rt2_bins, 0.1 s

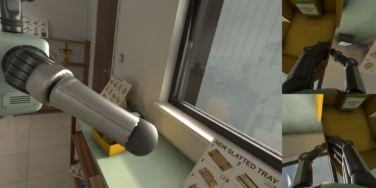R 561 -103 168, 77 28 -57, -24 96 15, 0, tips 0 -13 143, 23 0 145, 0 2 145, -23 4 146. L 558 113 169, 78 -28 -56, 23 96 -16, 0, tips 0 10 143, 23 -3 145, 0 -5 145, -23 -7 146. Base. Camera -19 -787 669, 65 69 -31, 75 -64 15

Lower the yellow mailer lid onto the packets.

0 126 130 126 132 122 124 255 128 128 128 128 128 128 128 128 128 128 128 128 126 126 127 126 123 132 254 128 128 128 128 128 128 128 128 128 128 128 128 128 128 128
